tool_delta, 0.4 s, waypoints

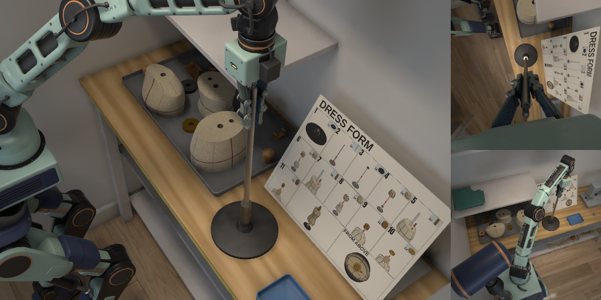R 58 763 759, 0 100 0, 80 0 60, 13. Base. Camera 1168, 1 75 66, 100 -1 0

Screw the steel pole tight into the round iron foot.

R499500500500500597487 B500500500
